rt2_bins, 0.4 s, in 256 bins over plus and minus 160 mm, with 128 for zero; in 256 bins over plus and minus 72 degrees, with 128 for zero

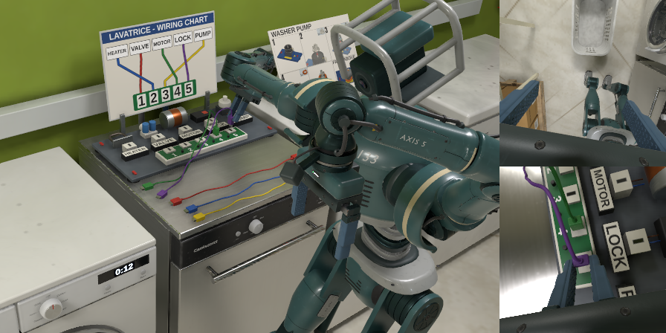R -5 -722 91, 49 8 -87, 17 -99 0, 19. L 418 295 477, 0 0 -100, 0 -100 0, 110. Base. Camera 950 920 1081, -45 -72 -53, -87 49 8

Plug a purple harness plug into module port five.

0 127 128 119 129 127 128 255 128 128 128 128 128 128 0 128 128 128
